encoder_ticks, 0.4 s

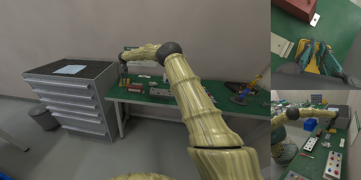R joints 117 8 38 55 -26 -91 35, 891 -67 30, -36 7 -93, 18 98 0, 14. Torso joints 419. Base. Camera 136 -19 465, 80 -17 -57, -21 -98 0
3379,2136,2483,2676,1751,1016,2448,14,419,0,0,2048

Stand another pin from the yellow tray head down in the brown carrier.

3405,2145,2475,2728,1733,1076,2462,14,419,0,0,2048
